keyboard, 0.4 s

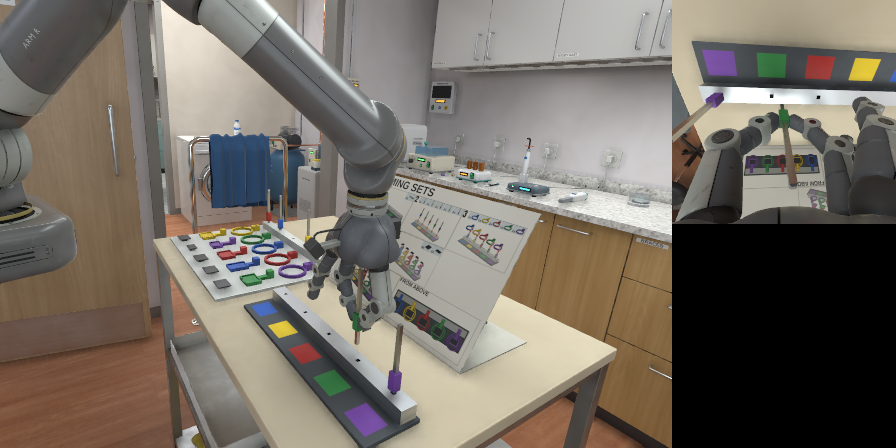R 53 325 582, 1 100 9, -54 -7 84, 8, tips 0 -17 175, 30 98 175, 0 14 177, -30 95 176. Base. Camera 431, 1 29 96, 100 -5 0

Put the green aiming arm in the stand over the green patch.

> d4 f2 s17 x8
